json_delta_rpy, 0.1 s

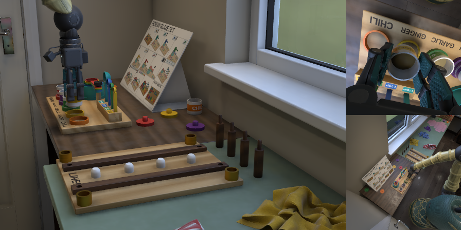R 560 -287 100, 0 -1 -100, 16 99 -1, 47. Base. Camera 90 -1734 497, 47 83 -30, 87 -50 0

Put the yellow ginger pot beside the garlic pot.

{"arm": {"position": {"x": 0.8, "y": 2.4, "z": -3.0}, "grip": 0.37}}
